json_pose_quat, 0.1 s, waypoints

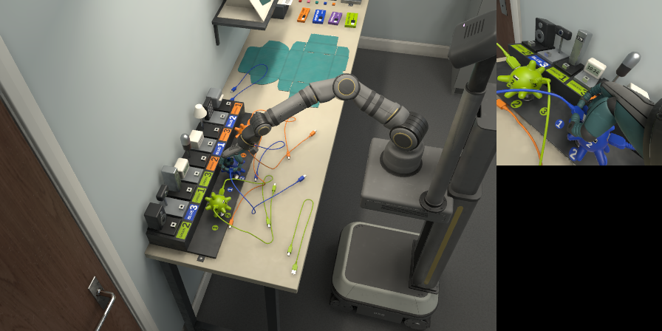R 647 198 100, -5 37 -93, 99 13 -1, 5, tips 15 27 90, 16 51 92, 6 38 53. Base. Camera 177 1245 1491, 23 -60 -77, -96 -28 -7
{"arm": {"position": [0.647, 0.198, 0.100], "rotation": [0.145, -0.650, -0.736, -0.124], "gripper": 0.005, "thumb": [0.015, 0.027, 0.090], "index": [0.016, 0.051, 0.092], "middle": [0.006, 0.038, 0.053]}, "base": [0.000, 0.000, 0.000]}

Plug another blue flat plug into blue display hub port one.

{"arm": {"position": [0.648, 0.196, 0.102], "rotation": [0.186, -0.647, -0.727, -0.135], "gripper": 0.000, "thumb": [0.016, 0.034, 0.087], "index": [0.017, 0.043, 0.087]}}
